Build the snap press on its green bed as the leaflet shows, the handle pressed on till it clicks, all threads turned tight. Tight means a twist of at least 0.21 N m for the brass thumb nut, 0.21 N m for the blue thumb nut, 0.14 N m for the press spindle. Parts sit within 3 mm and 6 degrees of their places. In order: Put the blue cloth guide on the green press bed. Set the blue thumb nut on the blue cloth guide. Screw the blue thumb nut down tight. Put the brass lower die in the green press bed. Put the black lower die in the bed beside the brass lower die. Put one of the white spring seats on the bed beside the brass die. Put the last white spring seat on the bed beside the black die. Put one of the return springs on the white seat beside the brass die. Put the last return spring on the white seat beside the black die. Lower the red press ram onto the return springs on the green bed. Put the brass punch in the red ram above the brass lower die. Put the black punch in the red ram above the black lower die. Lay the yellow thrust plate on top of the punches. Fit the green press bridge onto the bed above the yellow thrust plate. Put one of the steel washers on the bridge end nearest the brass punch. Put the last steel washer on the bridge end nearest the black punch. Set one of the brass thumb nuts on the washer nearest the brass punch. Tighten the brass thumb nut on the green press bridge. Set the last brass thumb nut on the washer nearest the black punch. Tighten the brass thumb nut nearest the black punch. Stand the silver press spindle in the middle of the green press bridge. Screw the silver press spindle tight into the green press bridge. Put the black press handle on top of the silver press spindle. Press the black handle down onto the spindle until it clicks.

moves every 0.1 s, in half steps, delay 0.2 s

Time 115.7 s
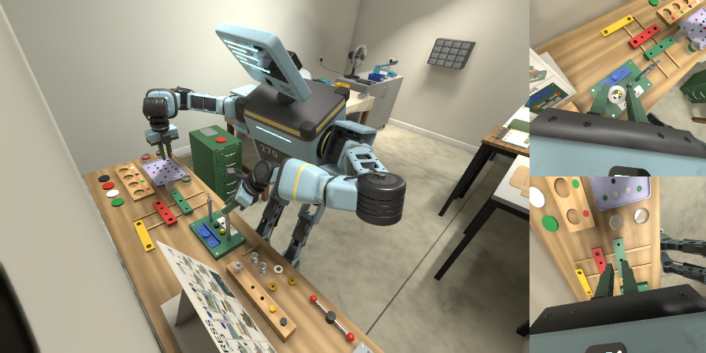C535 R409635470500600500575500566015e407598544 L477643406436576511517500599030e571582354

L499538502
L500534500
L502526501
L502518501498500499500
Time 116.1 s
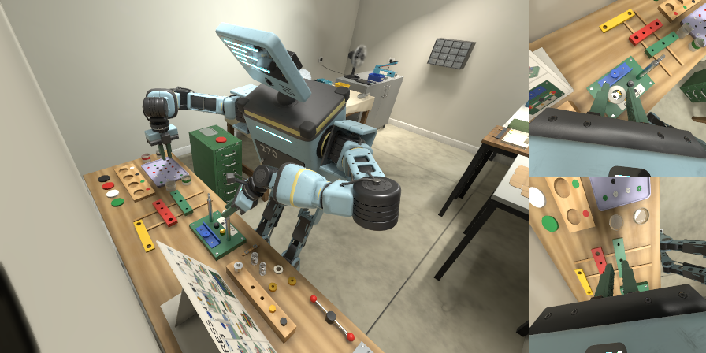C535 R409635470500600500575500566015e407598544 L477648407437577511517499599030e569586353

L500514500
L500510500
L500506500
hold
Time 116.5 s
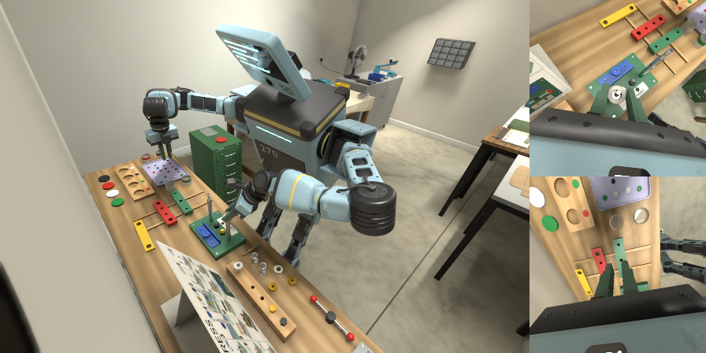C535 R409635470500600500575500566015e407598544 L477653407437577511517500599030e569589353

hold
hold
L500518500
L500540500
L500564500e491542499
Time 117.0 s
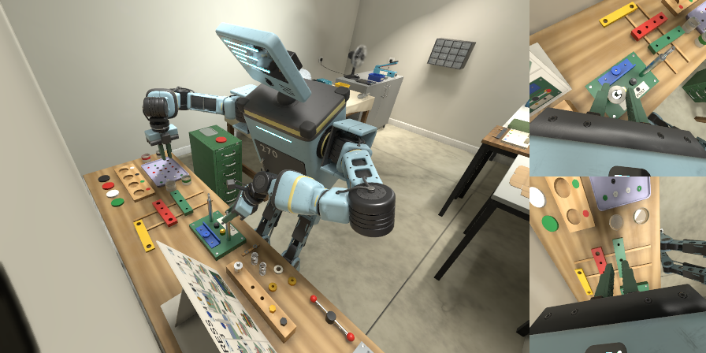C535 R409635470500600500575500566015e407598544 L477654407437577511517500599030e568590353

L499578502
L499578502
L502570501
L502554501
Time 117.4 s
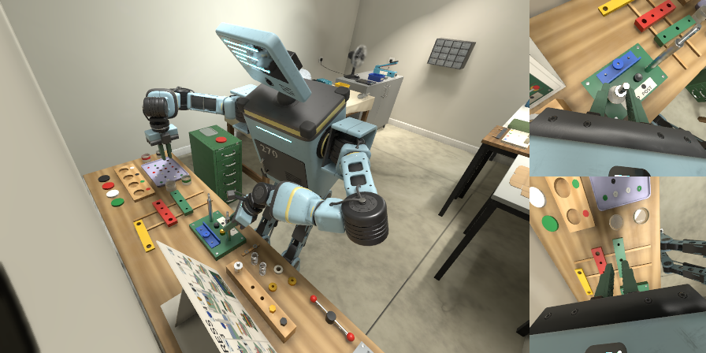C535 R409635470500600500575500566015e407598544 L477666407437577511517500599030e567599353

L500536500500500500504
L502522501
L502514501500500500510
L500506500500500500509
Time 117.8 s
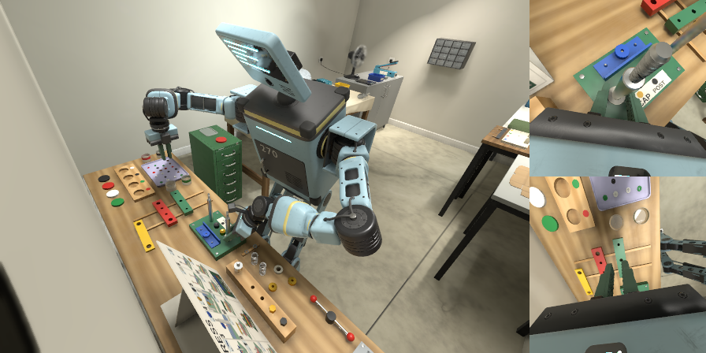C535 R409635470500600500575500566015e407598544 L477679407437577511517500599029e566609353

L500502500
hold
L500500500
hold
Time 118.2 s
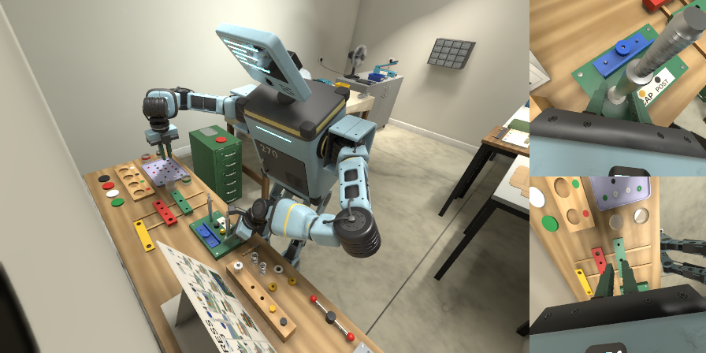C535 R409635470500600500575500566015e407598544 L477680407437577511517500599038e566610354

hold
L516484498
L532468495
L559464490
L584466485e588468493
L592470476500498500500
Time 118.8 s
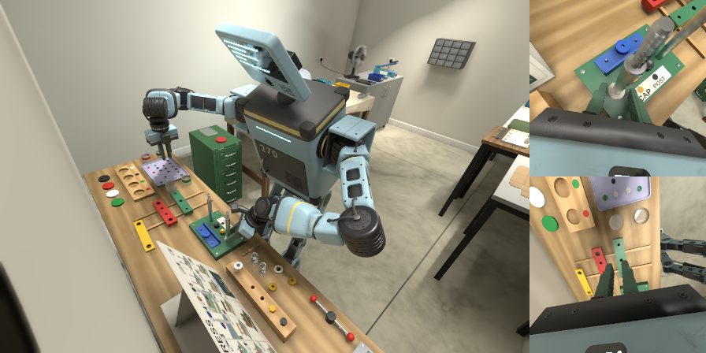C535 R409635470500600500575500566015e407598544 L481677407437577511517500599038e570608353

L592478469501496498503
L589488455501492498500e634496525
L581498441500490500500
L575508432500488500500
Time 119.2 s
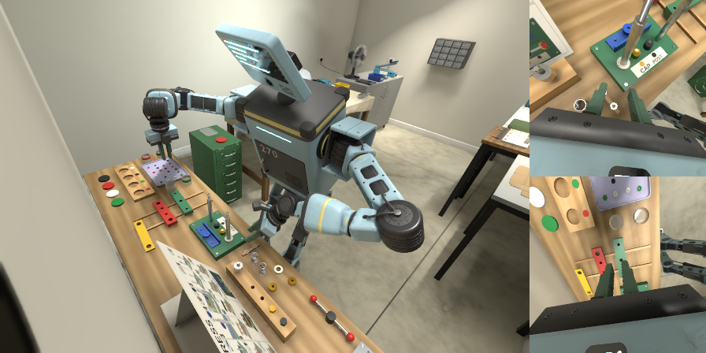C535 R409635470500600500575500566015e407598544 L500670402437577510515500599040e593602353

L568516428500484500500
L559520431502484501500
L547524442500488500500
L526528464
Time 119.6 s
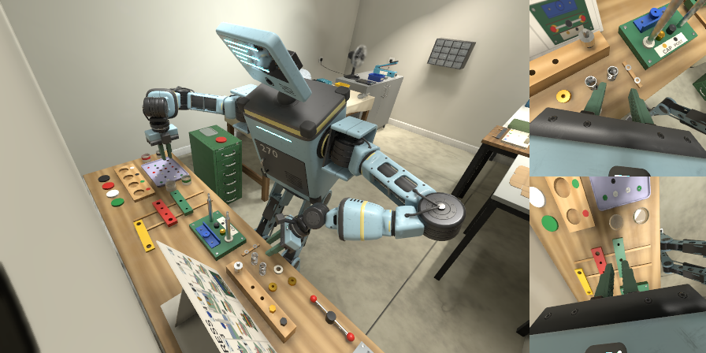C535 R409635470500600500575500566015e407598544 L517672387436577503505500600041e620602362

L508528488500498500500
L500518500
L500508500
hold
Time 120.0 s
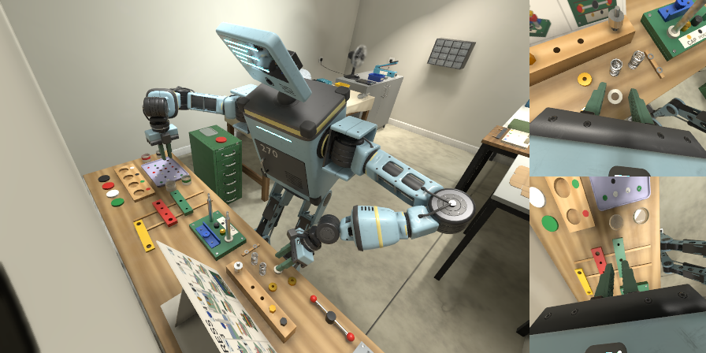C535 R409635470500600500575500566015e407598544 L523677379436577500500499600041e627602367

hold
hold
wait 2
L499518502
L497534501
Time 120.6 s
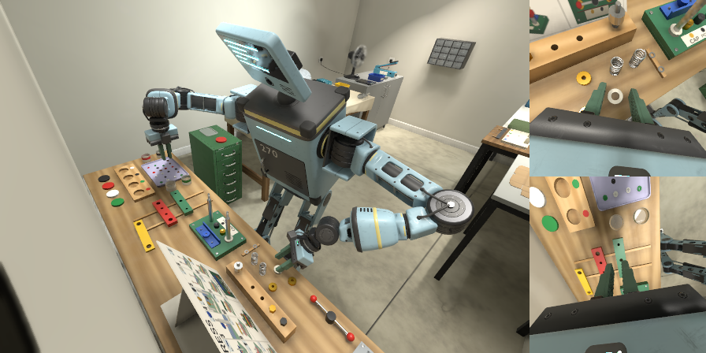C535 R409635470500600500575500566015e407598544 L523678379436577500499500600041e627603367

L497534501
L500526500
L500514500
hold
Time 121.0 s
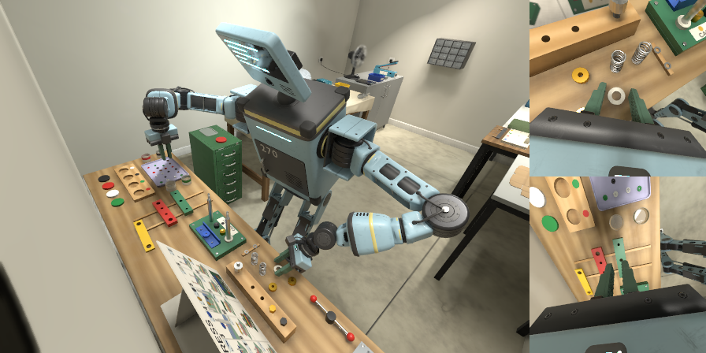C535 R409635470500600500575500566015e407598544 L523684379436577500499499600041e624604365

hold
L502500501498500499484
hold
L500500500
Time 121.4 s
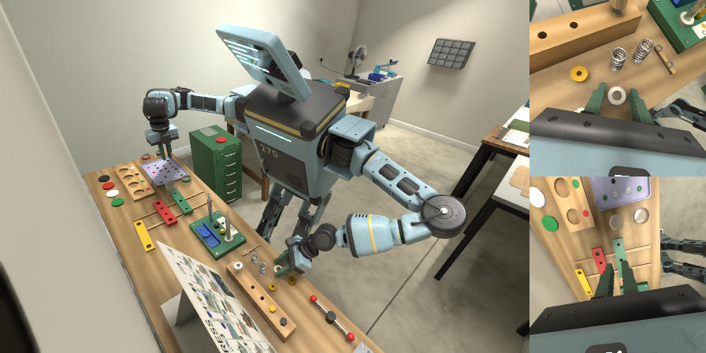C535 R409635470500600500575500566015e407598544 L523685379436577500500500600041e624605365

hold
hold
L500500500502500501493
hold
hold
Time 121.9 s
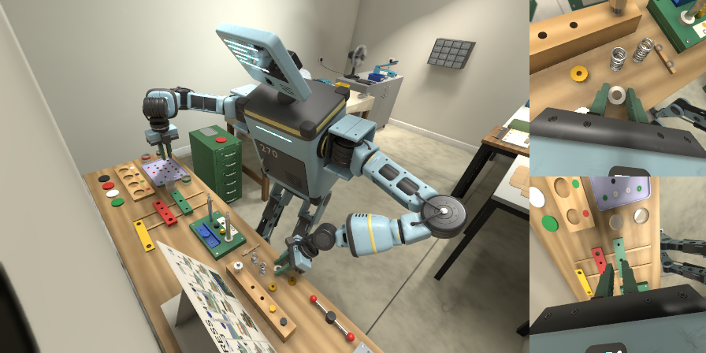C535 R409635470500600500575500566015e407598544 L523685379436577500500500600030e623605365

L500476500
L496446499
L482422502
L466412504
